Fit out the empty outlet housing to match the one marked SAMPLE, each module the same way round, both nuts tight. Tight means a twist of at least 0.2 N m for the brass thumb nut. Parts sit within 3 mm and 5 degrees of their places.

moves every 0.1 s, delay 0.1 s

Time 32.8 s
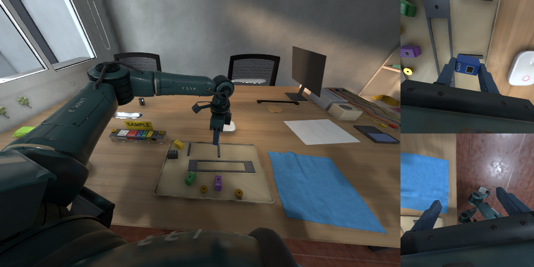C541 R623569257500600500522500402110e629537185 L515598351500600500523500597044e446533331 E524540

L430497488499495500500e433498482
L430500488499495500500
L429501488499495501500
L429502488499494501500
L429502488500494501500
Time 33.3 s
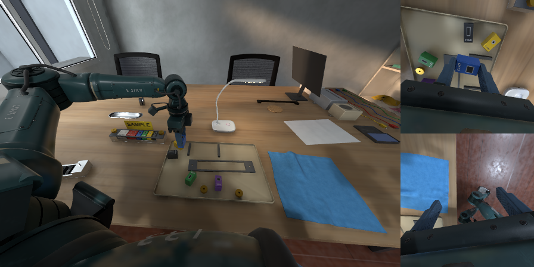C541 R623569257500600500522500402110e629537185 L479596345501600500514500599044e411533320 E524540

L430501487499495501500
L430501488499495500500
L429501488499495500500
L429502488500495501500
L429502488500495501500
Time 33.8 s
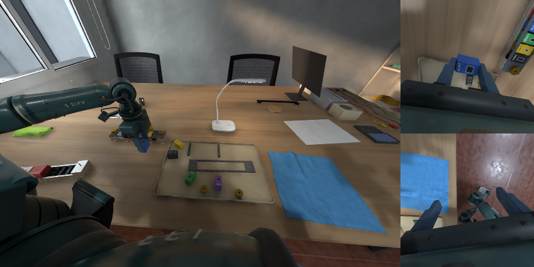C541 R623569257500600500522500402110e629537185 L442596339501600500505500600044e385541295 E524540

L430501488499495500500e479522445
L428501488499495500500e485523448
L430501488500495500500e491520454
L430502488500495501500e494513459
L429501488499495501500e497510466
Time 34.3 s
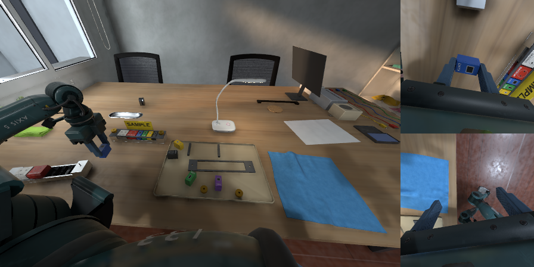C541 R623569257500600500522500402110e629537185 L406596333501600501495499600044e374552268 E524540

L429501488499495501500e498501472
L430501489500495501500e498495477
L430502489500496501500e499496483
L432504490500497500500e500499490
L441511491e500499496
